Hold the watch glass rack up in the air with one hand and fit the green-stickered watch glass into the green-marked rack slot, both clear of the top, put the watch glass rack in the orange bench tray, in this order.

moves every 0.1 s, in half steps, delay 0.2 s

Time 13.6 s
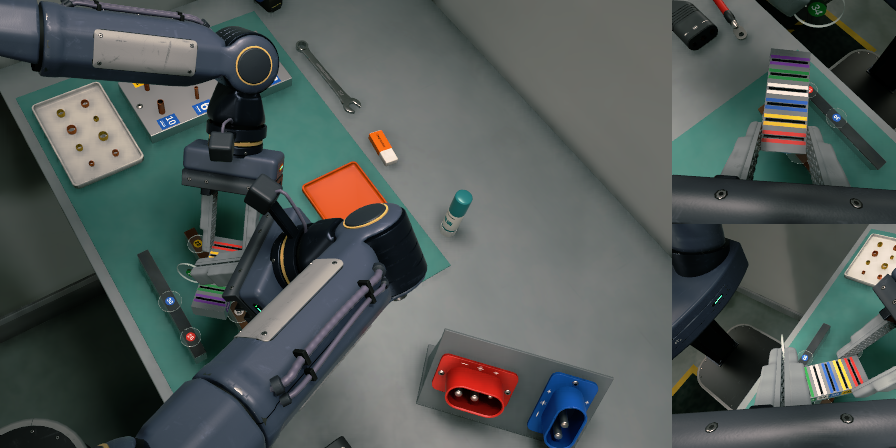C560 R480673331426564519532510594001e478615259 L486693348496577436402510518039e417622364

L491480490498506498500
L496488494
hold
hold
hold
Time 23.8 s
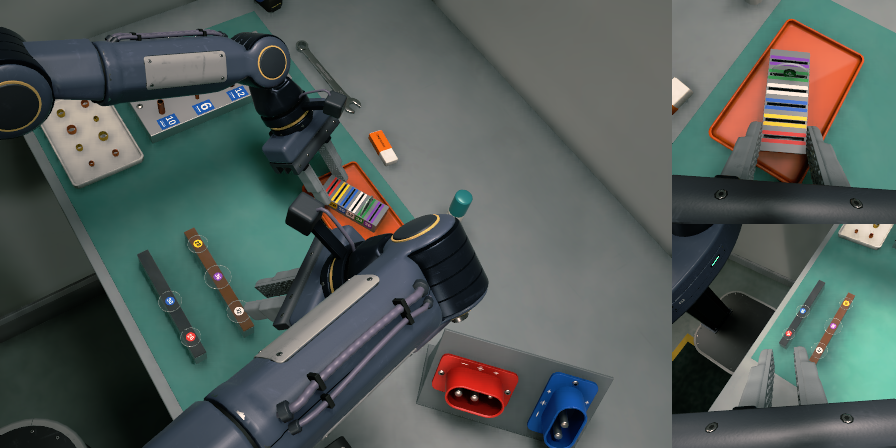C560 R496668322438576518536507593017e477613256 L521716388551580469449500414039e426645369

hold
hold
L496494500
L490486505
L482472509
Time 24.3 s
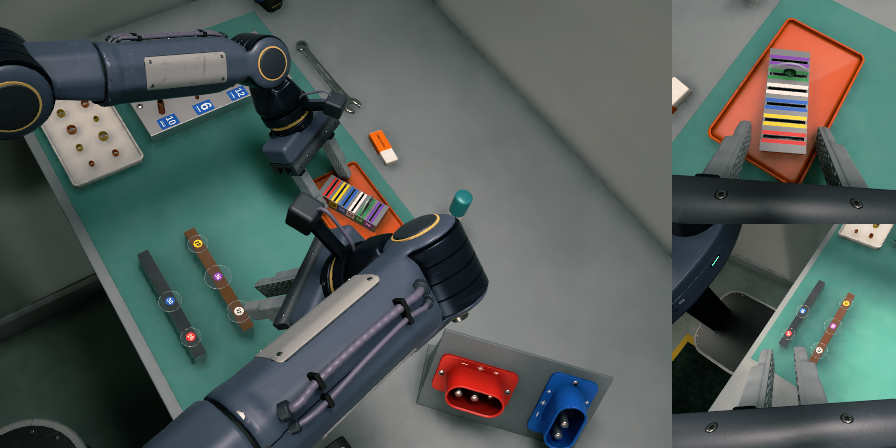C560 R496668322438576518536507593017e477613256 L521717388551580469449500414058e426645369

L473454513
L467438516
L467422516
L471418516
L479430511
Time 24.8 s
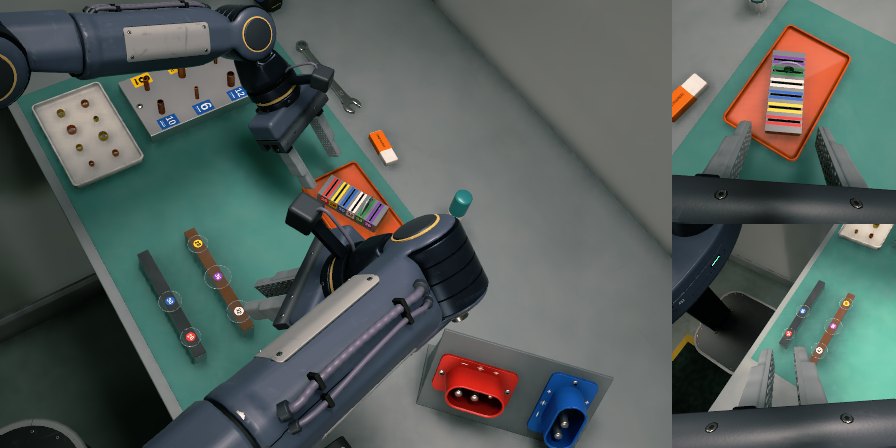C560 R496668322438576518536507593017e477613256 L516706391551580470449500414058e422637370

L484448507
L488464505
L492480502
L494490500
hold
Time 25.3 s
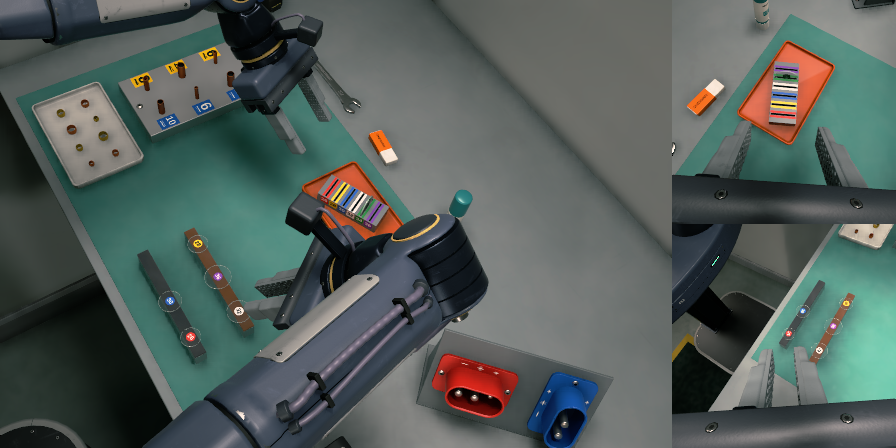C560 R496668322438576518536507593017e477613256 L511691394551580470449500414058e416628370

hold
hold
hold
hold
hold
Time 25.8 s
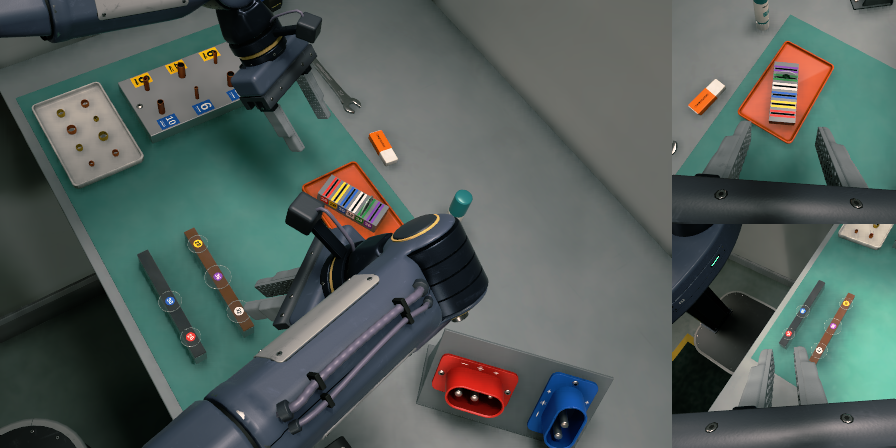C560 R496668322438576518536507593017e477613256 L511690394551580469449500414058e416627370

hold
hold
hold
hold
hold
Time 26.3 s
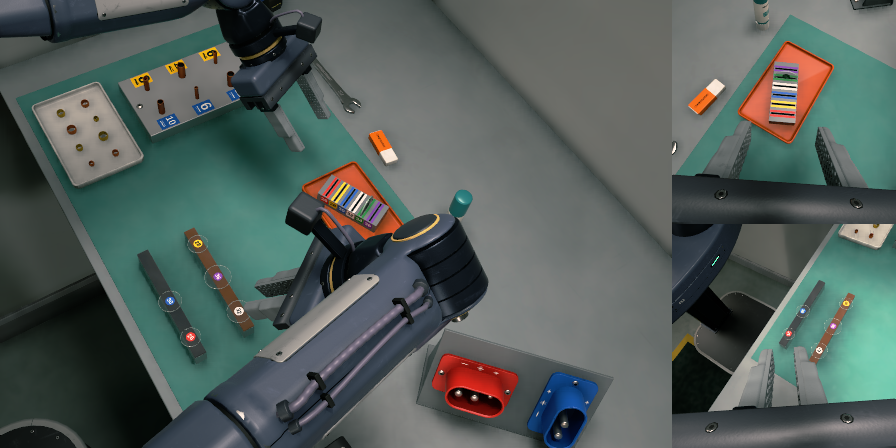C560 R496668322438576518536507593017e477613256 L511690394551580469449500414058e416627370

done
